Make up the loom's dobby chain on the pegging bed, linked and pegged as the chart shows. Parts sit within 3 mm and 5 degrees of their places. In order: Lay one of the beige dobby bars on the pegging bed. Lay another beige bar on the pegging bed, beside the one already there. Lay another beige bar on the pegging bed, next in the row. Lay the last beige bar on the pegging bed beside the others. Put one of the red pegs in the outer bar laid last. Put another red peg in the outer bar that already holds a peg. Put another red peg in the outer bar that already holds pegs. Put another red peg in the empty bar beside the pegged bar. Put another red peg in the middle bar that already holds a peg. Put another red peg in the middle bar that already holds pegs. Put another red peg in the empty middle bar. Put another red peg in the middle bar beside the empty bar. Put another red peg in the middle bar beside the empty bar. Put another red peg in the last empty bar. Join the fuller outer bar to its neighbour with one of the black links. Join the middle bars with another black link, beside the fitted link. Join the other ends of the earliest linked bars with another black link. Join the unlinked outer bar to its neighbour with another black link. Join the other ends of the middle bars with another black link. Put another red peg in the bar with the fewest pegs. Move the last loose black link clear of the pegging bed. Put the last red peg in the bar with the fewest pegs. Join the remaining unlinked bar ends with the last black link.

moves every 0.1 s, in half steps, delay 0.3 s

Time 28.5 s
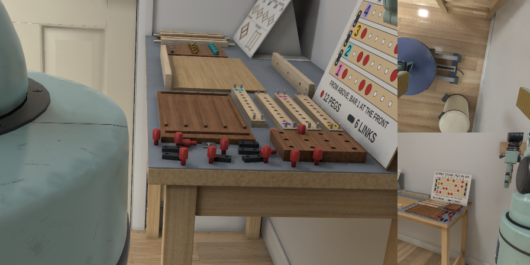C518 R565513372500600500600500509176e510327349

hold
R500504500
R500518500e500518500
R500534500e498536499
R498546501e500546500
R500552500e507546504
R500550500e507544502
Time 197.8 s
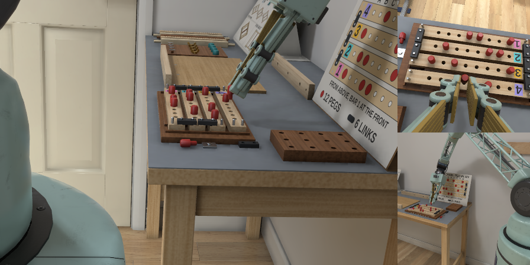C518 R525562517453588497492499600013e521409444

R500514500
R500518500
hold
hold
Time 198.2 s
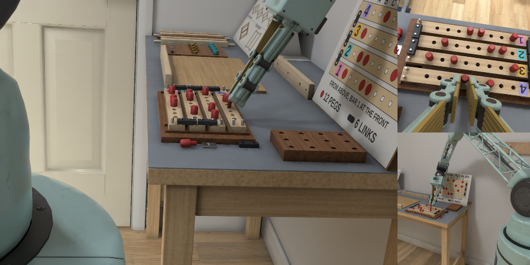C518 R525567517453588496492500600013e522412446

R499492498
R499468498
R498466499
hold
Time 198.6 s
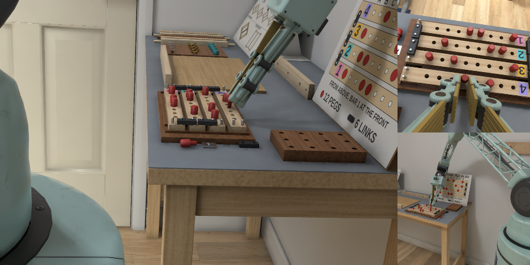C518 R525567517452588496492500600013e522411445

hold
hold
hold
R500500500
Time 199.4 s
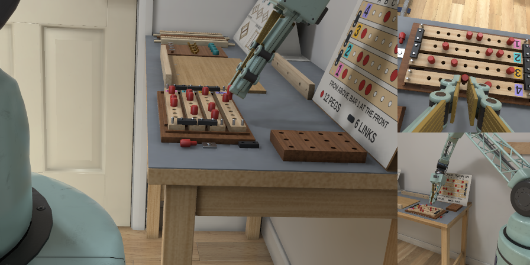C518 R525563517453588497492500600013e521409444

R500516500
R500516500
R500518500
hold
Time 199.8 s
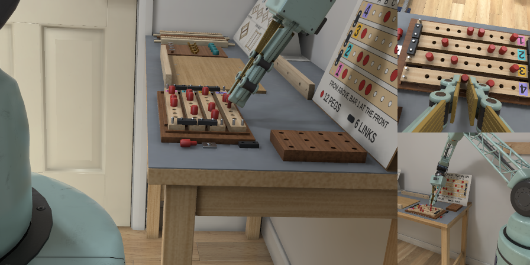C518 R525567517452588496492500600013e522412446

hold
R500492500
R500470500
R498466499
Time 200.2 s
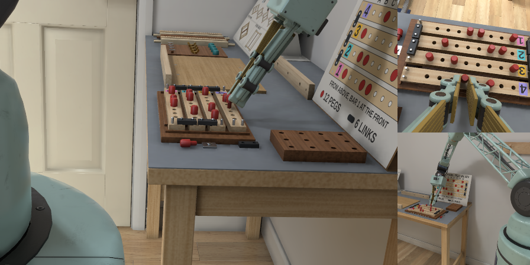C518 R525567517452587496492500600013e523412446

hold
hold
hold
hold
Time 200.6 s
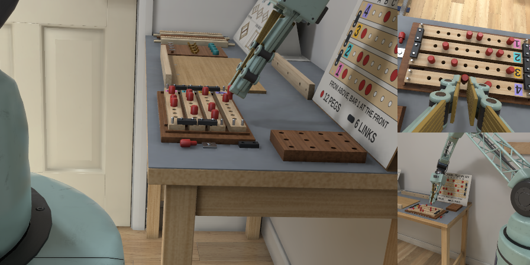C518 R525562517454589497492499600013e520408444

hold
R499512502
R499522504
R499522504
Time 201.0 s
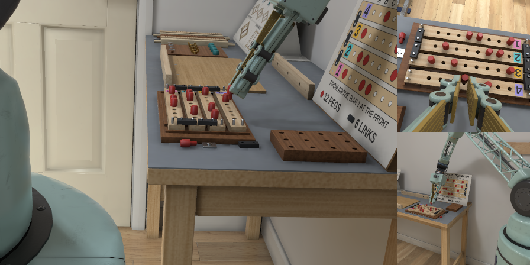C518 R525562517453588497492500600013e521408444

R500512500
R500508500
R500510500
R500514500
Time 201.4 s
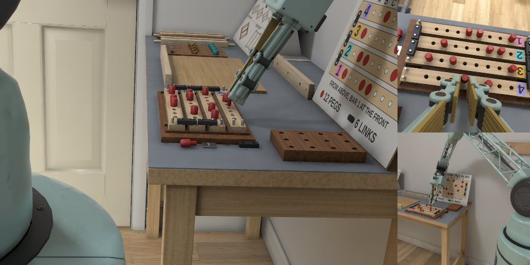C518 R525566518453588496492500600013e522411446

R500514500
R500508500
hold
hold
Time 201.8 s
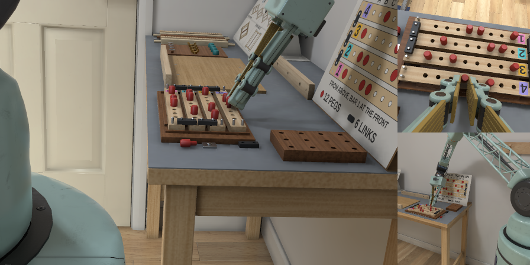C518 R524569518453588496492500600013e522413447

R500500500500500500510
R500500500500500500508
hold
hold
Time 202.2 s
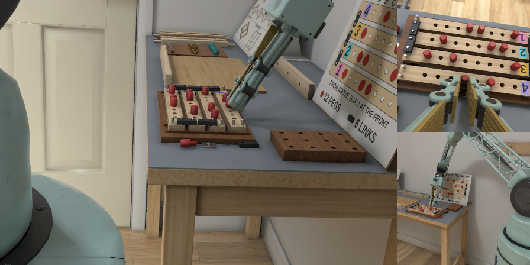C518 R524569518453588497492500600013e522413447

hold
hold
hold
hold
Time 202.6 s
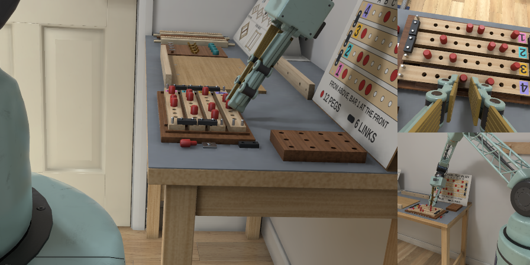C518 R525569518453588497492499600021e522413447

R498480501
R499462498498502499520
R501462481491518492500
R502478464484536486500
R504486447478550481500
R503492439475560478500
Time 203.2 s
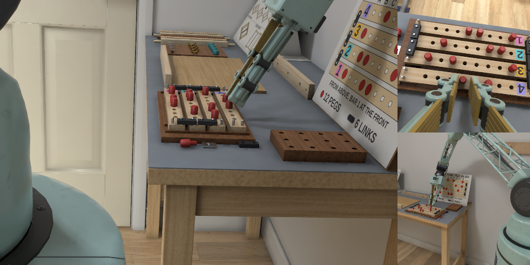C518 R525564517454589497494501600027e520407444

R503496437476564476500
R504496441478562475500
R504498443481560476500
R504500443483558478500
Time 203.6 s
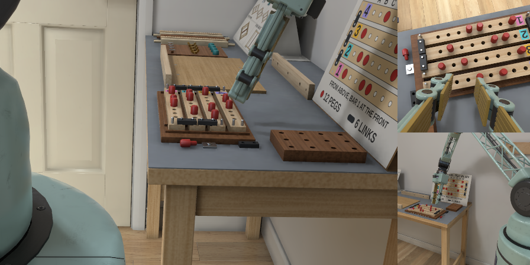C518 R525561505466594499536514592041e514394435

R503500445486556479500
R504500447490556480500
R504502449491554482500
R503504451493552481500
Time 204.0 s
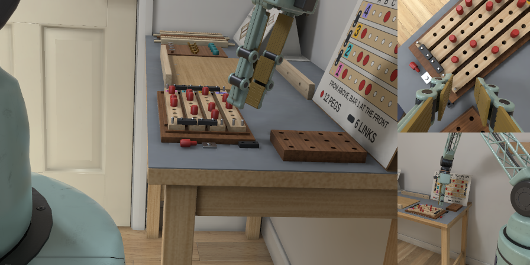C518 R526561493481598500575515564041e508384428

R502510456494548481500
R501510458495544483500
R503508474497528490500
R502504491497510497500
